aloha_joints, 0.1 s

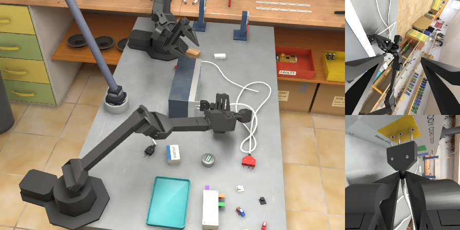R joints 40 54 55 68 74 -5, 397 48 69, -46 78 -43, -8 45 89, 8. L joints 79 -15 124 -76 49 26, 281 129 258, 83 -41 -38, 48 15 87, 66. Camera 597 -1066 1107, -23 68 -69, 95 31 -1
[1.371, -0.263, 2.163, -1.327, 0.854, 0.450, 0.99, 0.696, 0.943, 0.963, 1.186, 1.286, -0.083, 0.12]

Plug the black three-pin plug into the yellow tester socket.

[1.371, -0.263, 2.163, -1.327, 0.854, 0.450, 0.99, 0.694, 0.943, 0.960, 1.182, 1.294, -0.074, 0.06]
